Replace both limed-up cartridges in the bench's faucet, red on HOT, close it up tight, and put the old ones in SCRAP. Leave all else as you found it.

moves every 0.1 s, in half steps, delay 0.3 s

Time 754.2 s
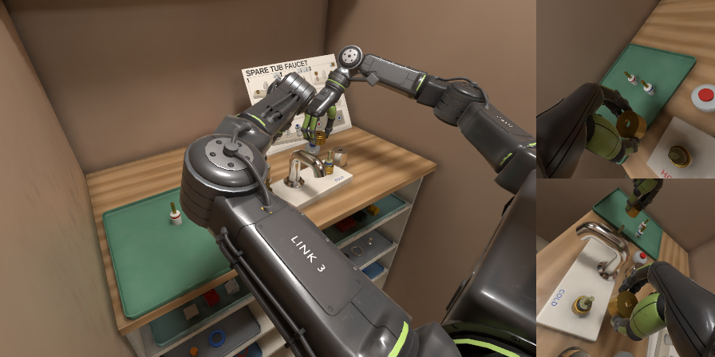C535 R534592442500600499416499446035t515522624i524571625m506572625r490543556l478542551e612560416 L482593384500600500599500517035t516478624i524427625m506430624r490458556l478459551e485545314

R498584504 L481588484e479544494
R503568499 L497584496500502500500
R502546496 L501564498
R500528496 L501542498t501478495r499499499
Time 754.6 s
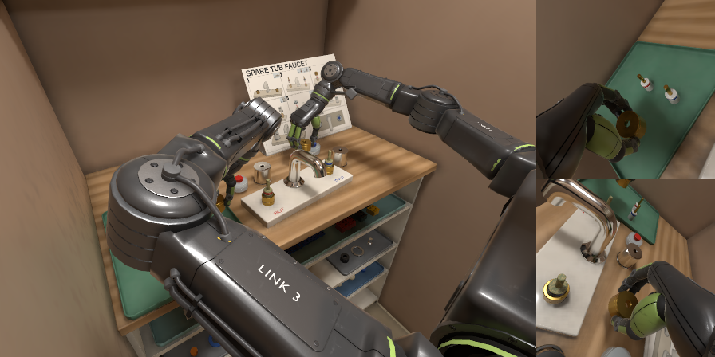C535 R526606450500600499413500451035t515522624i524571625m506572625r490543556l478542551e600566415 L468603372500600500599500512035t516478624i524427625m506430624r490458556l478459551e474545301

R502516496 L500522496
R502504496 L499506497
hold
L501498498
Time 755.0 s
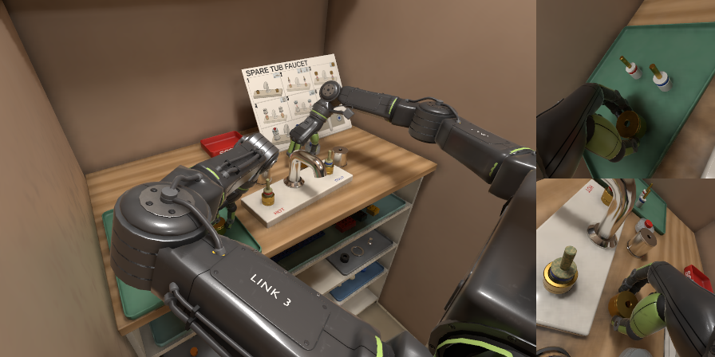C535 R527618450500600500413500451035t515522624i524571625m506572625r490543556l478542551e602572415 L467618372500600500599500511035t516478624i524427625m506430624r490458556l478459551e473553302

hold
hold
hold
hold
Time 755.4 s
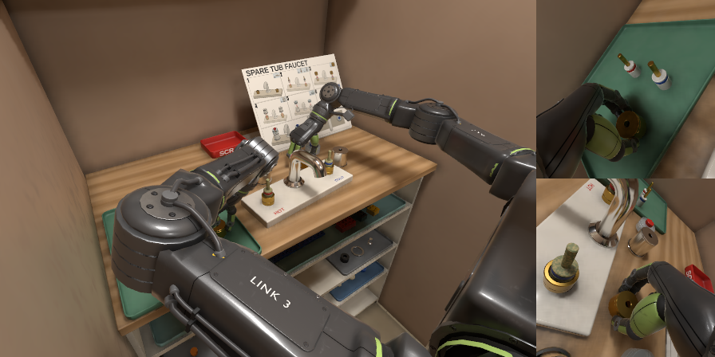C535 R527619450500600500413500451035t515522624i524571625m506572625r490543556l478542551e602572415 L467619372500600500599500511035t515478624i524427625m506429624r490457556l478458551e473553302

L501500498
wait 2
Rt500516496i499493498m500491497 Lt502483496i498510498m500507498
R500500496500498500500t500506499i500498499m500497499 L501500498500498500500t501494499i499504499m500502499
Rt500499500i500501500m500501500 L501498498t500501500i500499500m500499500
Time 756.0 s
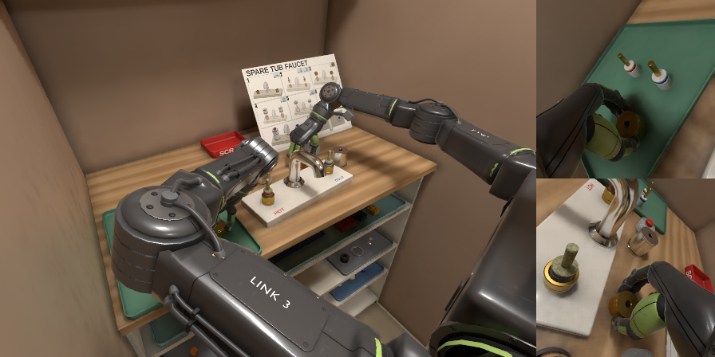C535 R527619450500600500413500451035t515522624i524571625m506572625r490543556l478542551e602572415 L467619372500600500599500511035t515478624i524427625m506429624r490457556l478459551e473553302

R501496498500502500500t500497500i500503500m500503500 L501494498500502500500t500503500i500497500m500497500
R501476498t500495500i500505500m500505500 L501480498t500505500i500495500m500495500
R501452498501502498500t500490500i500511500m500511500r500498504l500498503 L501460498t500511500i500490500m500489500r500501504l500501504
R500422496500510500500t500492500i500509500m501508500r500499503l501497504 L500434496500502500500t501509500i500493500m500491500r500501503l500501503e506464492
R500406496500524500500t500495500m501504500r500498507l500499504 L502414496500508500500t501505500i500496500m500495501r500502507l501502506
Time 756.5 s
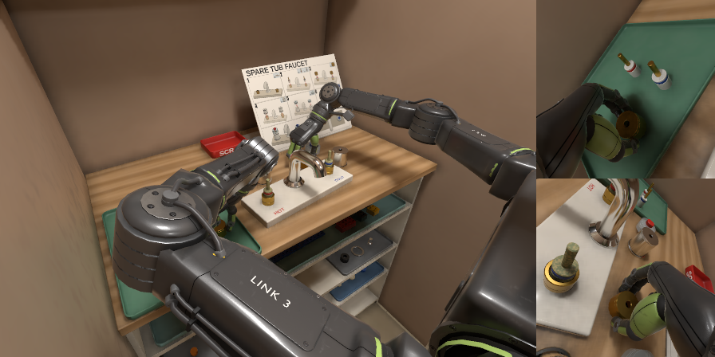C535 R527619450500600500413499451039t515519624i524573625m506574625r490543556l478542551e602572415 L467619372500600500599500511039t514480624i524425625m506427625r490457556l478459551e473553302

R505412491503544499500t500499500i500501500r500500504l501499502e553452502 L512410504500522500500r500501504l500500503
R510432485503562499500r500499503l500500502 L526420515500538500500i500501500l500500503
R522454475500570500500r500500502 L545448534500552500500r500500502l500500502
R527474464499570502500r500500502l500500502 L564480551500560500500r500500502
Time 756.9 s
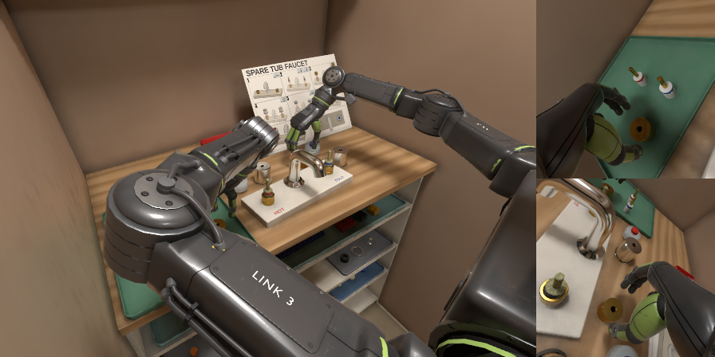C535 R527604450500600500409500460057t515511624i524582625m506583625r490542560l478540554e604565416 L468606372500600500600500508057t515489624i524417625m506418625r490459560l478460554e474546300

R530488459499570502500r500500502 L572496557500560500500e515498523
R533494456499570502500r500500502l501500502 L572498557500560500500r500500502l501500501e515500523
R536496451500570500500 L570498556503556499500e515506528
R537498449500568500500r500499501l500500502 L568502552503548499500l501500501e518512531
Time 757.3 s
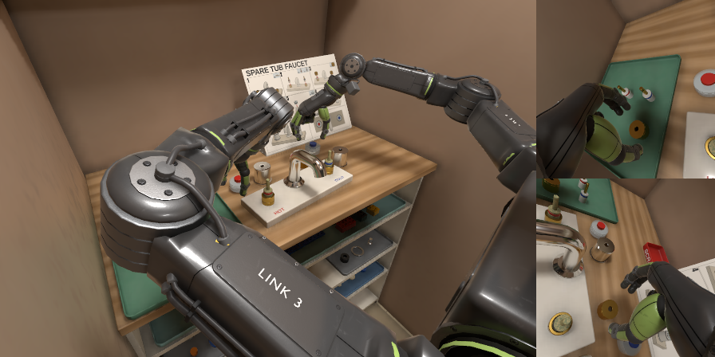C535 R531594446500600501400500508057t515511624i524582625m507582625r490541563l478540556e623558415 L477595380500600500596500471056t515489624i524418625m506418626r490459564l478460558e475542300

R534500455500556500500r500499501 L552504540501532498500r500500501e519510530
R530504464500540500500l500500501 L534506526501518498500l500501501
R515502479500520500500 L516502513
hold
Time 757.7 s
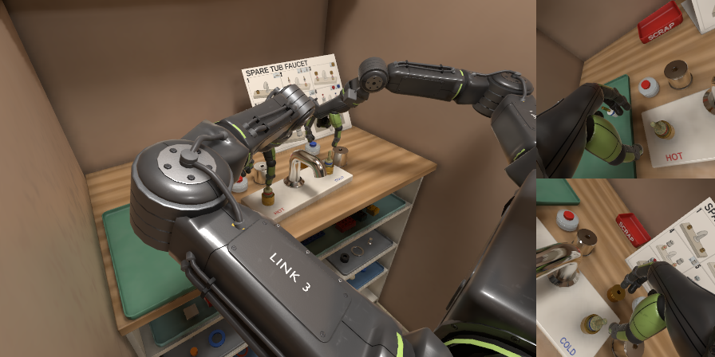C535 R539594436500600500418500557057t515511624i524582625m507582625r490541565l479540558e635554413 L493594393500600500576500435056t515489624i524418625m506418626r490459565l479460559e479542306

hold
hold
R500496496
hold
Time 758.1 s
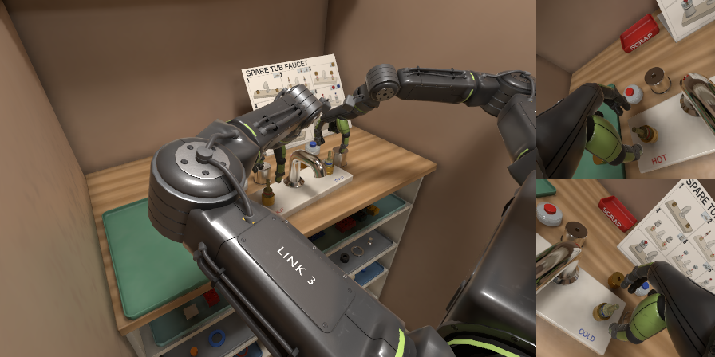C535 R543595431499600501430499571057t515511624i524582625m507582625r490540566l478540559e638553412 L497596397500600500570500429056t515489624i524418625m506418626r490460566l478461560e481543309

hold
L500496496
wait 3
R501516498t500505500i500495500m500495500 L499516497t500495500i500505500m501505500
R501534498 L499534497
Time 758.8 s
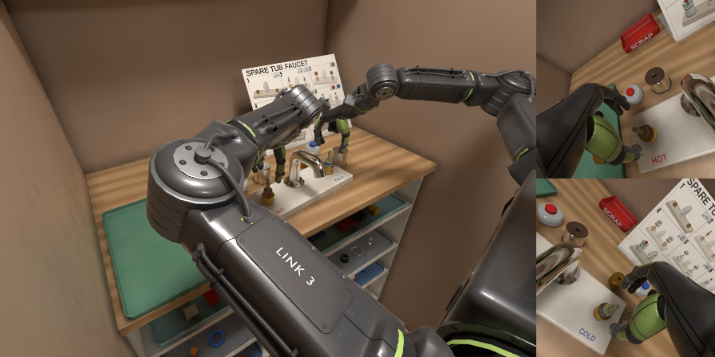C535 R543594431500600500429500571057t515511624i524582625m507582625r490540566l478540559e638553412 L497595396500600500571500429056t515489624i524418625m506418626r490460566l478461560e481543309

R499548497t500505500i500495500m500495500 L499548497t500495500i500505500m500505500
R499552497t500504500i500496500m500495500e496512503 L499552497t500496500i500504500m500504500
R500544496t500504500 L501544498t499500500i500501500m500501500
R500526496t500505500r500500499 L501528498t500494499i500503499m500504499r500500499l501500499
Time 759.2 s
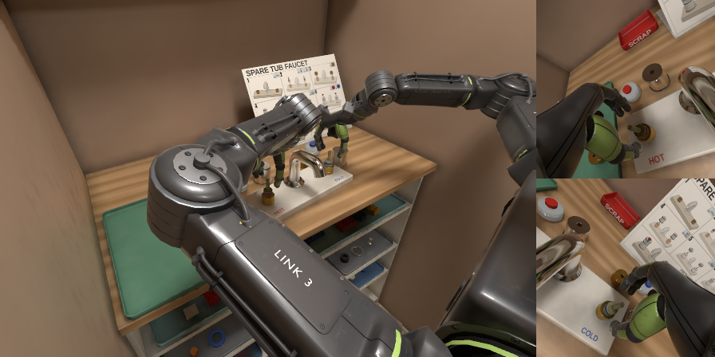C535 R543600431500600500430500571049t515515624i524578625m507578625r490540566l478540559e638555412 L497601396500600500571500429048t515485624i524422625m507422626r490460566l478461560e480545310

R502512496t500502500r500501500 L502514496t500498500i500501500m500501500r500501500l501500500
Rt500507499i499496500m500496499r500500499 Lt500493499i499504500m500504499r500500499l500500499
Rt500499500i500499500m500501500r500500501 Lt500501500i500499500m500499500r500500501l500499500
Rm500501500 Lt500501500i500499500
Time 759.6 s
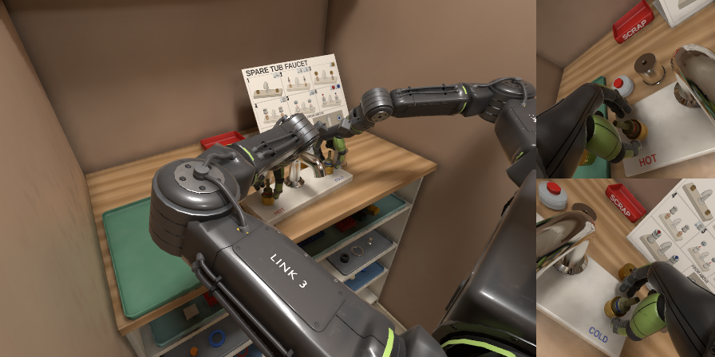C535 R543608431500600500429500571040t515519624i524575625m506574625r490540566l478540559e638557413 L497610396500600500570500429041t515481624i524425625m506426625r490460566l479461560e479550311

Rt500504501i500496501m500495501 Lt500496500i500505500m500505500
Rt500511500i500489500m500489500 Lt500489500i500511500m500511500
Rt500512500i500488500m500488500 Li500512500m500512500l500501500
Rt500502499i500498499m500499499 Lt500490500i500511500m500510500
Rt500505498i500500499m500499498r500500498 Lt500501500i500505500m500505500
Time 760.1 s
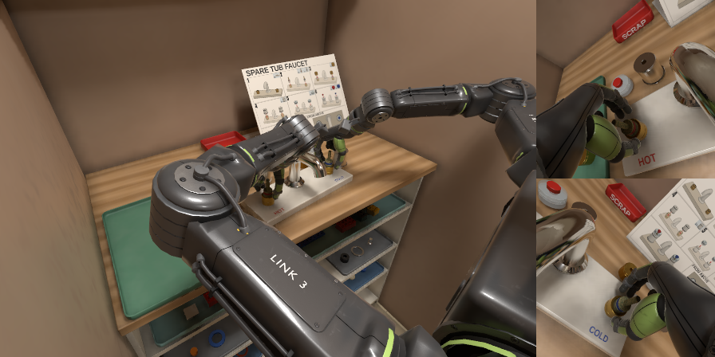C535 R543609431500600500430500571038t515520624i524573625m507573625r490540566l478540559e638557413 L497610396500600500570500429038t515480624i524426625m506427625r490460566l479460559e479550311

Rt500506498i499500499r500500497l501500498 L499498497t500501500i500500499m500502499
Rt500509498i499496499m500495499 Lt501494498i499501499m500504498r500500498l501499499
Rt501509498i499495499r500500497l501500497 Lt501488497i499504498m499506497r500500497l501500497
R499496497t501509498m499494499r500500497 L500496496t501493499i500502500m500503499
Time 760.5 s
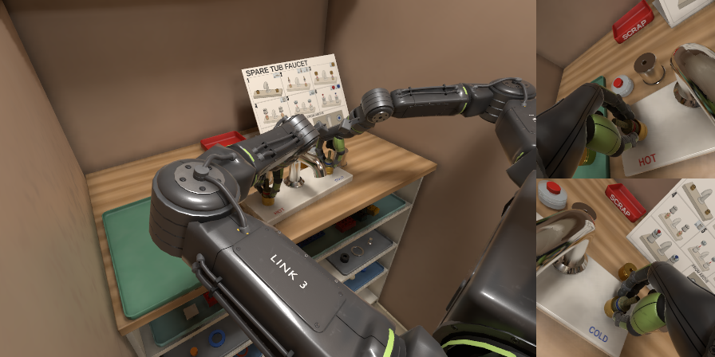C535 R543608431500600500430500571023t515528624i524565625m507566625r490540566l478540559e638557413 L497609396500600500570500429019t515471625i524439626m507436626r490460566l478461560e479550311

R499484497t501510498i500495499m499493498l500500498 L500480496t500493498i500504499m500505498r500500497l500500497
R498466499t501511497r500500497l500500498 L497460501t500492498i499505499r500500497
R489442503500502500500t501511497i499494499l500500498 L484442510t500490498i499506499m500506498l501499498e511474501
R474434511t501512496i499493498m500495498r500500497l500501498 L468436524500498500500r500500497l501499498e515476505
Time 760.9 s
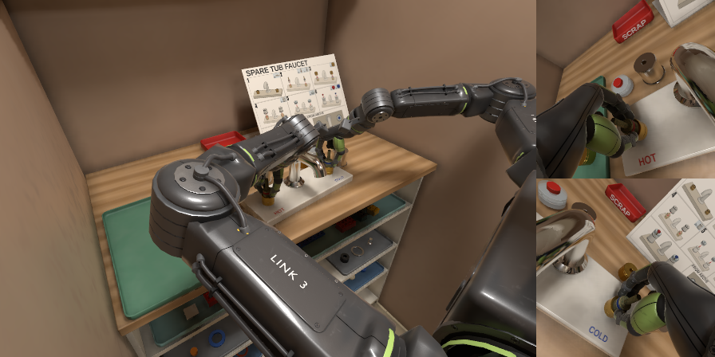C535 R543608431500600500430500571019t515531624i523564625m507566625r490540562l479540556e638557413 L497609396500600500570500429017t515470624i524438625m506438625r490460564l479461557e479550311

R450454524500504500500r500501497l500501498 L445456542t501488497i499506498m499507498l501499498e518494518
R429482538500506500500i499493498l500501498 L425486554500496500500t501486496i499507498m499508498r500499497l500499498
R416496545500506500500t501511497l500501498 L413500552500494500500
R416498545500506500500e409490503 L408502543500494500500
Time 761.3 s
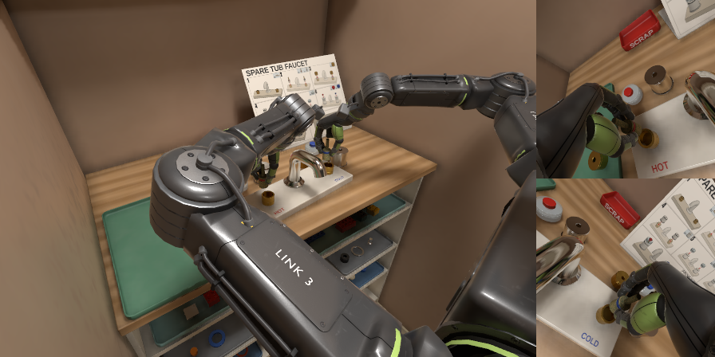C535 R541598433500600500430500572017t515532624i523564625m506563625r490540559l479540554e635554413 L493598399500600500571500430016t515470624i524439625m507438625r490460561l479460555e481546311

R420498542502506501500r499501499e410492497 L404500525502494501500t501485496i499507498m500508497r500499498l500499498
R424500540504506502500 L402498508
R430518536502506501500 L399504496503496499500
R440538530r500502499 L407516493503494499500r500499499
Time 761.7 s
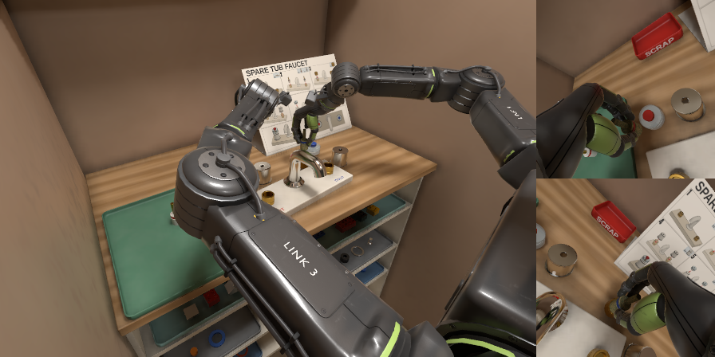C535 R523596442500600499433501575017t515532624i524563625m506563624r490541557l478541552e616551414 L475597411500600499574499432016t515470624i524440625m506439626r490459558l479459553e485550317

R463564519502504501500 L436550494
R490578506 L471576496501496503500
R503568499e495528504 L491576495
R504548497502500501500 L500560496
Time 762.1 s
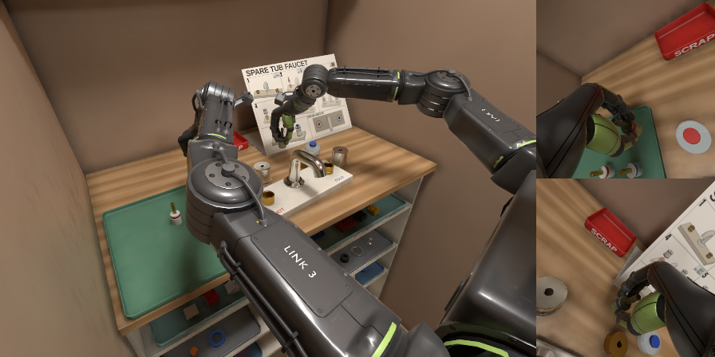C535 R508600451500600499436501577017t515532624i524563625m506563624r490542556l478542551e598553412 L453599411501600500576499435016t515470624i524440625m506439626r490458557l478458551e487556320

R502528496 L501538494e499514502
R502518496 L500522496
hold
R501504498
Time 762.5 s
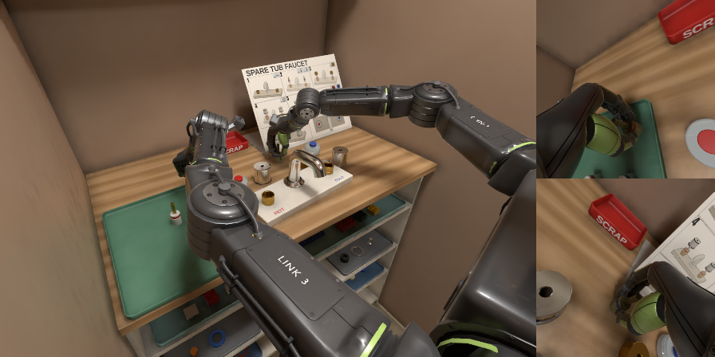C535 R506615452500600500437500578017t515532624i524563625m506563624r490543556l478542551e597559413 L449614411500600500577500436016t515470624i524440625m506439626r490458556l478458551e485564320

hold
hold
R499498497500500500500 L499498497500500500500
hold
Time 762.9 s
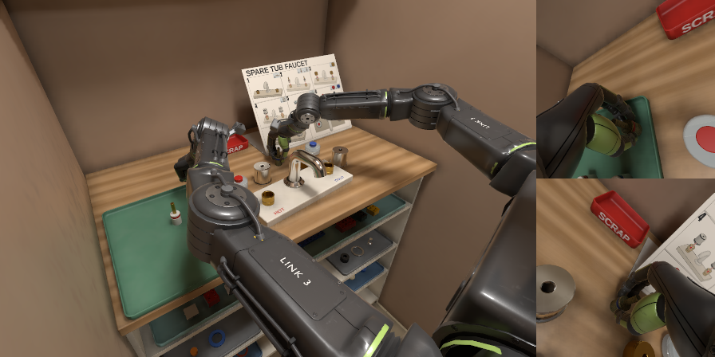C535 R506617452499600500437500578016t515532624i524563625m506563624r490543556l478542551e596560413 L449617411500600500577500436015t515470624i524440625m506439626r490458556l478458551e485564320

hold
hold
R499496497
hold
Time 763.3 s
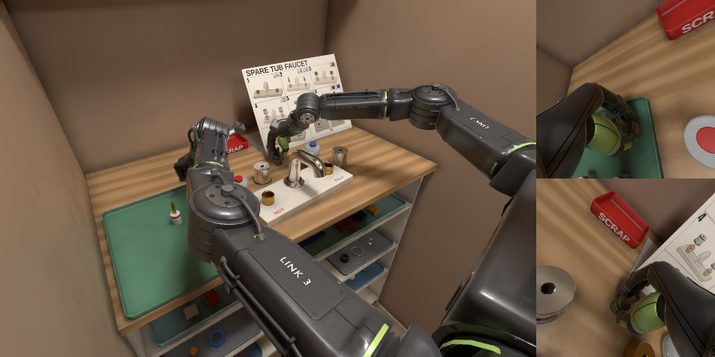C535 R506617452499600500437500578016t515532624i524563625m506563624r490543556l478542551e596560413 L449617411500600500577500436015t515470624i524440625m506439626r490458556l478458551e485564320

hold
hold
R502498496 Lt502486496m500507497r499499499
R502502496t500506498i499497499m500498499 L502502496t501493499i499503499m500503499
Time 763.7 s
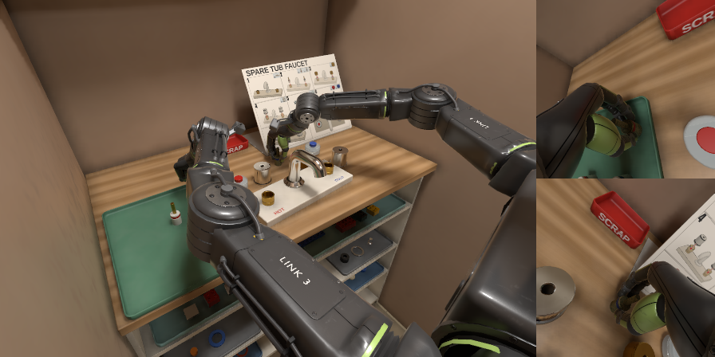C535 R506616452499600500437500578016t515532624i524563625m506563624r490543556l478542551e596560413 L449617411500600500577500436015t515470624i524440625m506439626r490458556l478458551e485564320

R503504499501498498500t500499500i500501500m500501500 L502504496500498500500t500501500i500499500m500499500r500501500
Rt500498500i500503500m500503500 Lt499502500i500497500m500497500r501501500
R501498498500502500500t500496500i500504500m500505500 L501498498501502498500t500504499i500495500m500495500
R501478498t500490500i500510500m500510500r500498502l500499501 L501482498t500510500i500487500m500487500r500501502l500501502
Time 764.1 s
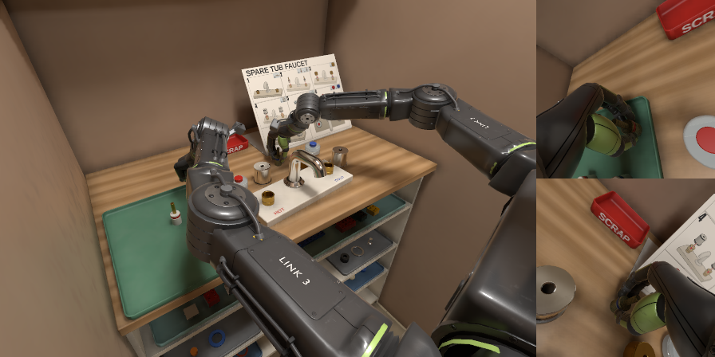C535 R506617452499600500437499578017t515531624i523563625m506563624r490543556l478542551e597560413 L449617411500600500577500437016t515471625i524440625m507439626r490457556l478458551e485564320

R500450496500500500500t500490500m500508501r500499504l501497503 L500462496t500511500i500487500r500501506l500501503
R493424487m500506501r500498507l501498505 L502436492500500500500t500506500i500491500l501503504
R483410476r500499506l500499503 L499416488t500501500l501502505
R462434451r500500504l500500502e464466482 L490410479r499500502l500500503
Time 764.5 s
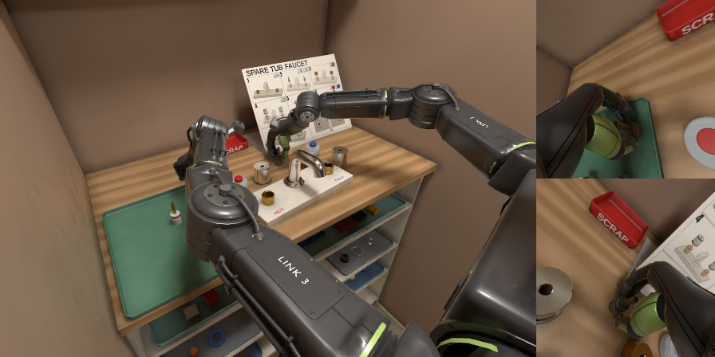C535 R506614452500600500437500578031t515525624i523570625m506570624r490542557l478541552e597560413 L449615411500600500577500436032t515478625i524432625m507430626r491459557l478459552e485564320

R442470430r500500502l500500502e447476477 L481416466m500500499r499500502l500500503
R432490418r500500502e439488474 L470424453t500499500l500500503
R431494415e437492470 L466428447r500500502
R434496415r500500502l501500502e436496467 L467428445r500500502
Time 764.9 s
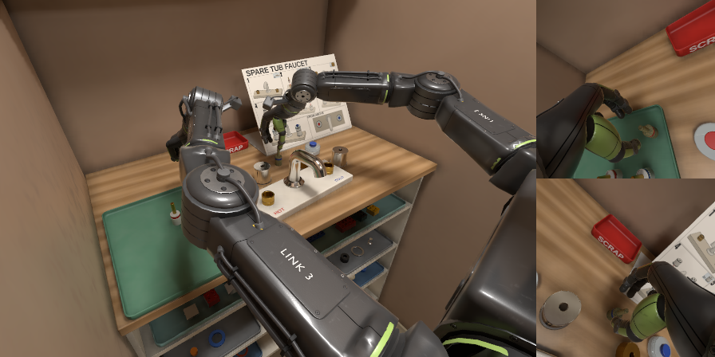C535 R500600445500600500437500578040t515519624i524574625m506574625r490541563l478539556e594553411 L448597408500600500577500436041t515481625i524426625m507425626r490459562l479461557e485557318

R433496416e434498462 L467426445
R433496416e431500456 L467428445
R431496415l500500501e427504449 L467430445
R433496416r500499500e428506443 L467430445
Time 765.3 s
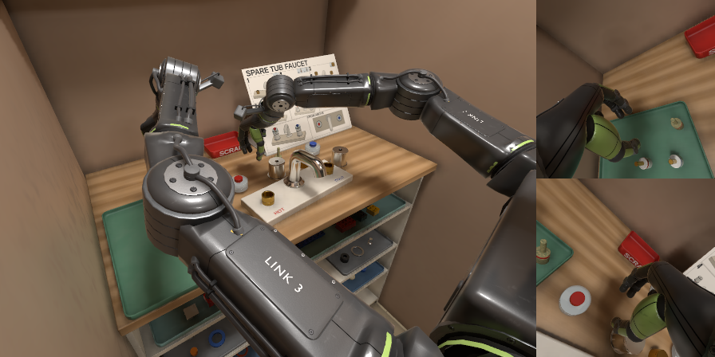C535 R485599426500600500437500578040t515519624i524574625m506574625r490541565l479539558e580550405 L440582397500600500577500436040t515481625i524426625m507425625r490459565l479461559e479548310

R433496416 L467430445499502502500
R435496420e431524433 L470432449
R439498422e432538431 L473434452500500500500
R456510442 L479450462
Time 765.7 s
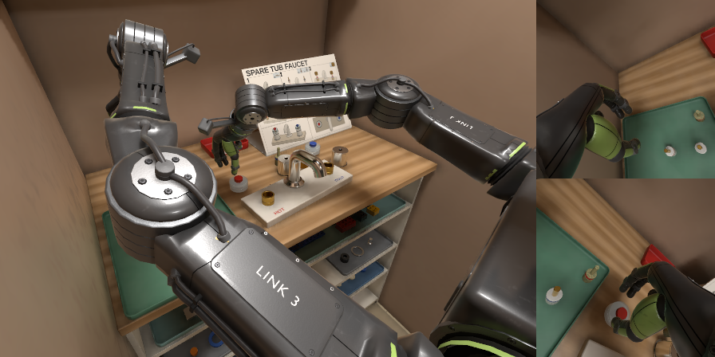C535 R470599408500600500437500578040t515519624i524574625m506574625r490540566l479539559e565550394 L432566385500600500577500436040t515481625i524426625m507425625r490459565l479461559e476541302

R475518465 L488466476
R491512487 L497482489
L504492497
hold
